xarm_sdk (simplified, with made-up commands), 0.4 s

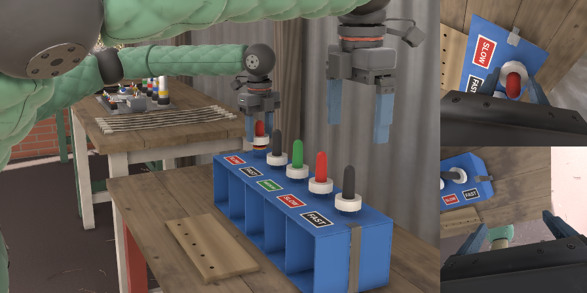R 721 -439 399, 0 0 -100, 0 -100 0, 110. L 850 171 210, 0 0 -100, 98 21 0, 52. Base. Camera 237 -1101 611, 35 89 -29, 93 -37 -2
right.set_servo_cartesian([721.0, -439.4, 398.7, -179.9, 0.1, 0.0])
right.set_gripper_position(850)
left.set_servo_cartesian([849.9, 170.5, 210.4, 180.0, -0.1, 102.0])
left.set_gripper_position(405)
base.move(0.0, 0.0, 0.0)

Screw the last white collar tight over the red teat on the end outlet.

right.set_servo_cartesian([720.8, -439.5, 399.0, -179.9, 0.1, 0.0])
left.set_servo_cartesian([849.3, 170.0, 192.9, 180.0, 0.0, 102.0])
left.set_gripper_position(328)
